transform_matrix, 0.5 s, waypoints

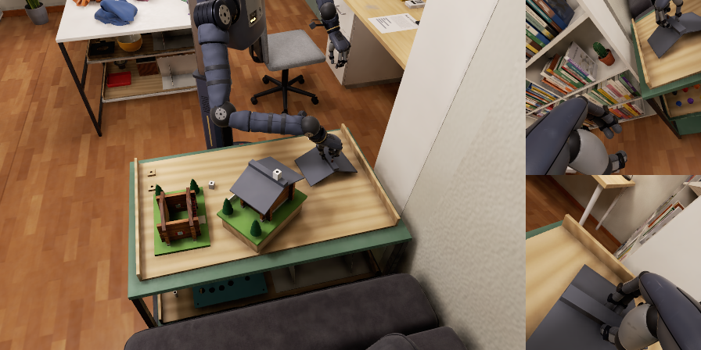R 547 -232 85, 1 0 -100, 70 71 0, 16, tips 15 30 124, 24 61 125, 6 61 125, -10 40 61, -21 40 56. L 419 220 217, 0 0 -100, -86 51 0, 24, tips 15 -27 124, 24 -66 125, 6 -66 125, -10 -40 66, -21 -39 60. Base. Camera 761 -1305 1144, -28 61 -74, 91 42 -1
right matrix: -0.712 0.702 0.005 0.547 0.703 0.712 -0.001 -0.232 -0.004 0.003 -1.000 0.085; gripper: 0.016; thumb: 0.015 0.030 0.124; index: 0.024 0.061 0.125; middle: 0.006 0.061 0.125; ring: -0.010 0.040 0.061; little: -0.021 0.040 0.056
left matrix: -0.509 -0.861 0.000 0.419 -0.861 0.509 0.000 0.220 0.000 0.000 -1.000 0.217; gripper: 0.024; thumb: 0.015 -0.027 0.124; index: 0.024 -0.066 0.125; middle: 0.006 -0.066 0.125; ring: -0.010 -0.040 0.066; little: -0.021 -0.039 0.060
base: 0.000 0.000 0.000

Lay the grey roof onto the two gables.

right matrix: -0.572 0.820 0.013 0.520 0.820 0.572 0.009 -0.270 0.000 0.016 -1.000 0.193; gripper: 0.001; thumb: 0.018 0.057 0.113; index: 0.021 0.045 0.120; middle: 0.005 0.050 0.119; ring: -0.010 0.040 0.058; little: -0.021 0.041 0.052
left matrix: -0.511 -0.860 0.001 0.419 -0.860 0.511 0.001 0.220 -0.002 0.000 -1.000 0.217; little: -0.021 -0.039 0.059
